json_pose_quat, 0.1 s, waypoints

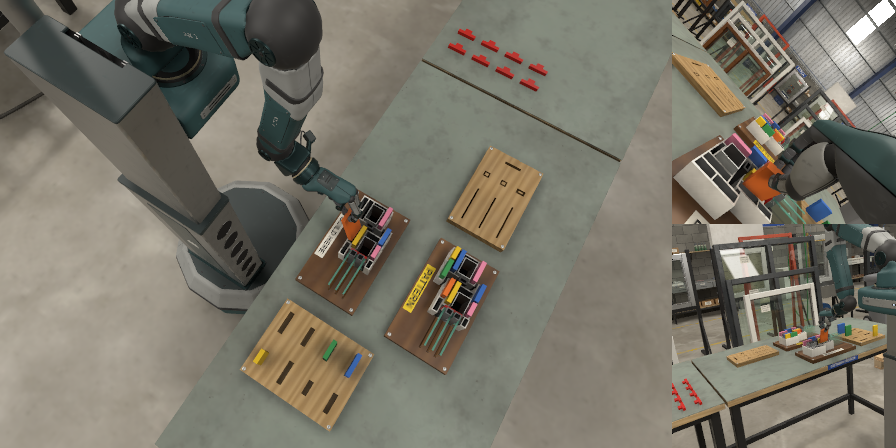R 60 -423 1000, -8 -38 -92, 7 -93 37, 6, tips 15 35 124, 20 56 126, 4 57 125. Base. Camera -276 -583 1960, 29 17 -94, 54 -84 2
{"arm": {"position": [0.060, -0.423, 1.000], "rotation": [0.191, 0.980, 0.025, -0.045], "gripper": 0.006, "thumb": [0.015, 0.035, 0.124], "index": [0.020, 0.056, 0.126], "middle": [0.004, 0.057, 0.125]}, "base": [0.000, 0.000, 0.000]}

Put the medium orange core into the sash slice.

{"arm": {"position": [0.060, -0.423, 0.991], "gripper": 0.000, "thumb": [0.016, 0.049, 0.120], "index": [0.020, 0.047, 0.122], "middle": [0.004, 0.052, 0.123]}, "base": [0.001, 0.000, 0.000]}
